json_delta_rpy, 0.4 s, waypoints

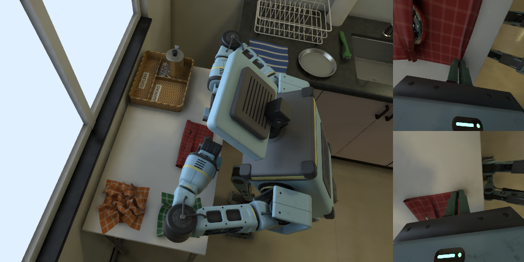R 335 -160 13, 0 0 -100, -100 1 0, 5. L 335 65 13, 0 -1 -100, -100 1 0, 5. Base. Camera 369 554 1183, 3 -50 -87, -98 -19 7

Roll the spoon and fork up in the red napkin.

{"right": {"position": {"x": 4.7, "y": -0.4, "z": -2.0}, "rotation": {"roll": -0.1, "pitch": 0.0, "yaw": 0.0}, "grip": 0.07}, "left": {"position": {"x": 4.1, "y": -0.5, "z": -1.0}, "rotation": {"roll": 0.0, "pitch": 0.1, "yaw": 0.0}, "grip": 0.07}, "base": {"forward": 0.0, "left": -0.2, "turn_left": 0.0}}
